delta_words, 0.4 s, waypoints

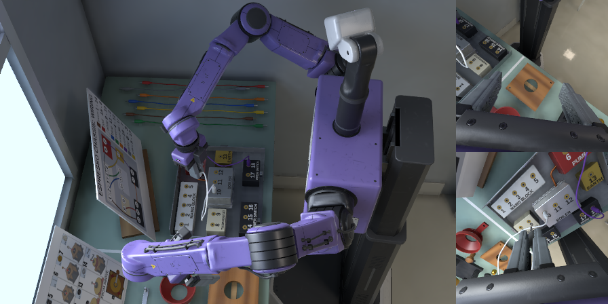R -135 1412 894, 12 99 -8, 55 0 84, 10. L -104 1375 606, 64 71 30, 42 0 -91, 94. Base. Camera 1624, -3 83 56, 100 3 0

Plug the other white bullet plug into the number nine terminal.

R right 29 down 102 near 41 tipnear 11 cw 1 tipright 15 close 10 L away 1 tipaway 0 B500500501
